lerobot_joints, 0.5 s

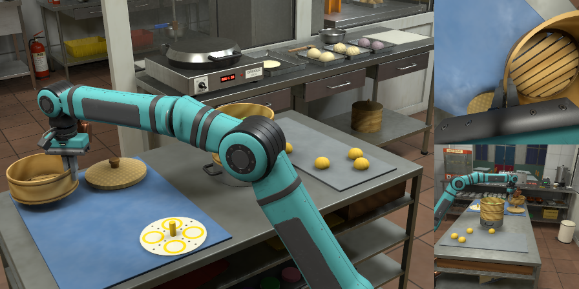R joints -26 27 63 0 89 70, 839 375 81, 0 0 -100, 70 71 0, 4. Base. Camera -434 774 736, 75 -52 -42, -59 -81 -4
{"j1.pos": -25.7, "j2.pos": 27.0, "j3.pos": 63.4, "j4.pos": 0.0, "j5.pos": 89.4, "j6.pos": 70.3, "grip.pos": 4, "forward.pos": 0.0, "left.pos": 0.0, "turn_left.pos": 0.0}

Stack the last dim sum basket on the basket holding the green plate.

{"j1.pos": -22.4, "j2.pos": 20.3, "j3.pos": 62.8, "j4.pos": 0.1, "j5.pos": 96.3, "j6.pos": 83.1, "grip.pos": 0, "forward.pos": 0.0, "left.pos": 0.0, "turn_left.pos": 0.0}
